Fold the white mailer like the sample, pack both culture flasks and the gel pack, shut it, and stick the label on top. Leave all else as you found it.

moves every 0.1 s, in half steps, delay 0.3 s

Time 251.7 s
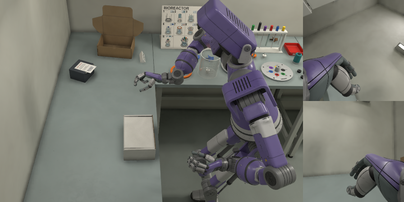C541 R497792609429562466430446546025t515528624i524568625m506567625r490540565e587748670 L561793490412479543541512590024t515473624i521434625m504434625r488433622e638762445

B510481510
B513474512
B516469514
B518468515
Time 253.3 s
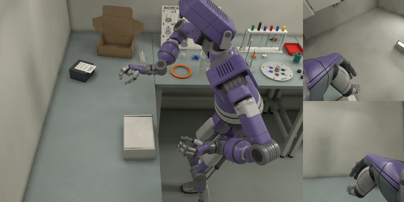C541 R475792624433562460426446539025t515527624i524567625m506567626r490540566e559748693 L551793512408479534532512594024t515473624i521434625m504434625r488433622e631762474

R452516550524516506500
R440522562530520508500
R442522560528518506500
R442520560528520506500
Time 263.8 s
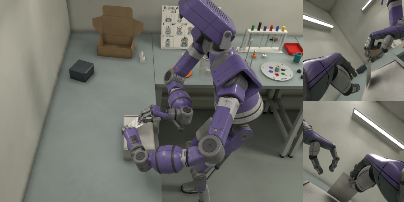C541 R502790541415553494447415497000t515541624i524553625m507552625r490543556e546785620 L488793518474572564527569433020t515471624i521436625m504436626r488435622e572749464

R516530502 L497522580
R514530500 L497526578500502500500
R510518500 L498530564
L498532548
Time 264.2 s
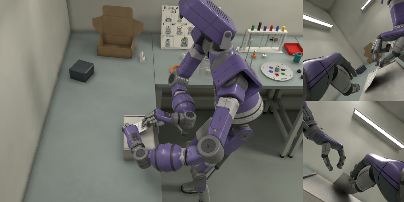C541 R507797541415553494447415497000t515541624i524553625m507552625r490543556e552788620 L488795526474572564527569433020t515471624i521436625m504436626r488435622e571751466

L498532526
L500526508
L500526500
Rt501505498i499497499m499495498 L502526500
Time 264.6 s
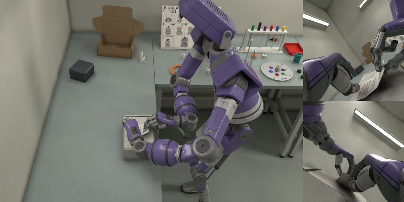C541 R509802542415553494447415497000t515541624i524553625m507552625r490543556e554789620 L488801540475572565526569433020t515471624i521436625m504436626r488435622e567757470

Rt500502499i500499499m500498499 L500522502t499507502
Rt500499500i500501500m500501500 L500514502t498512504
Rt500499500i500502500m500502500 Lt498516504
Rt500498500i500503500m500502500 Lt498519505
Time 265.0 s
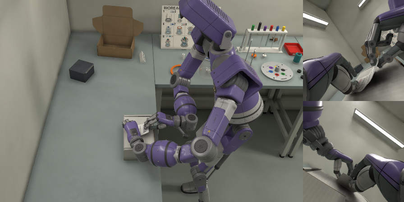C541 R509801542415553494447415497000t515540624i523552624m507552625r490543556e554789620 L488806540474572565526570433010t516461622i521436625m504436626r488435622e567759472

Rt500497500i500503500m500503500 Lt498521505
Rt500494500i500506501m500507500r500499501 Lt498523505
Rt500491500i500507501m500509500r500499505 Lt498525504
Rt500491500r500499505 Lt497527504
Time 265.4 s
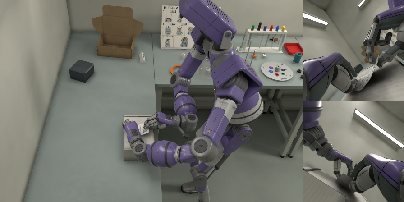C541 R509802542415553494447415497000t515539624i523554624m507553625r490543556e554789620 L488806541474572565526570433009t516459622i521436625m504436626r488435622e567759473

Rt500492500i500503500r500499505 Lt497529504
Rr500499505 Lt497530504
Ri500501500r500499504 Lt497532503
Rr500499503 Lt497534503
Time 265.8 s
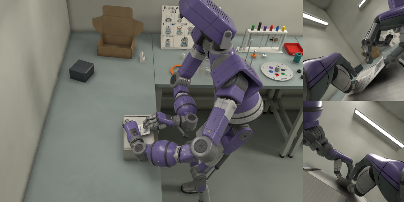C541 R509802542415553494447415497017t515530624i523561625m507562625r490542560e554789620 L488805541474571565526570433010t516461622i521436625m504436626r488435622e567759473

Rt499501501 Lt496535503
Lt496536503
Rt499502500 Lt496537502
Rt499503500 Lt496538502
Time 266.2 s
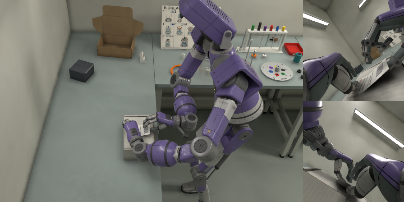C541 R509802542415553494447415497023t516525624i523563625m507563625r490540565e554789620 L487805541474571565526570434013t516463622i521436625m504436626r488435622e567759473

hold
Rt499502500 Lt496538502
hold
Rt499501500 Lt497538501
